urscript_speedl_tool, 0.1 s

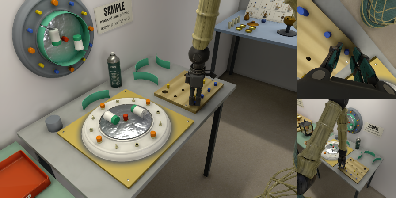R 198 662 891, 1 100 0, -20 0 -98, 33. Base. Camera 691, -2 59 81, 100 3 0

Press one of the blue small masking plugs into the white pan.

speedl(in_tool([0.002, -0.001, 0.024, 0.00, 0.00, 0.00]), a=5)
rq_move(179)
set_base([0.000, 0.000, 0.00])
